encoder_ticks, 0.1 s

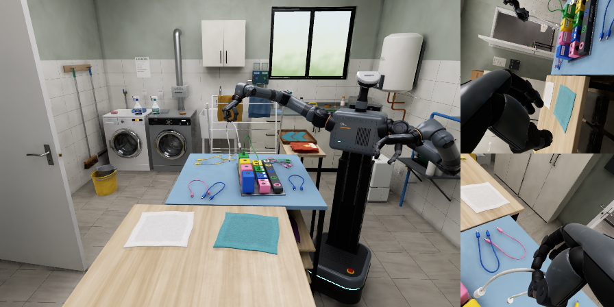R joints 76 118 -68 87 103 -66 30, 490 -644 357, 7 18 -98, 82 -57 -4, 0, tips 18 36 108, 24 51 110, 6 45 64, -14 43 56. L joints 23 60 6 107 -78 69 108, 535 202 320, 63 -20 -75, 0 97 -26, 37, tips 17 -20 124, 26 -73 125, 6 -73 125, -15 -73 121. Torso joints 704. Base. Camera 1808 288 736, -77 -54 -34, -58 82 0
2916,3385,1270,3040,3217,1296,2387,0,18,36,108,24,51,110,6,45,64,-14,43,56,2314,2734,2118,3266,1159,2834,3280,37,17,-20,124,26,-73,125,6,-73,125,-15,-73,121,704,0,0,2048

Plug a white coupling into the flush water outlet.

2939,3377,1319,3056,3201,1231,2414,0,19,47,103,23,41,103,6,45,64,-13,42,56,2314,2734,2118,3266,1160,2834,3280,37,17,-19,124,26,-73,125,6,-73,125,-15,-73,121,704,0,0,2048
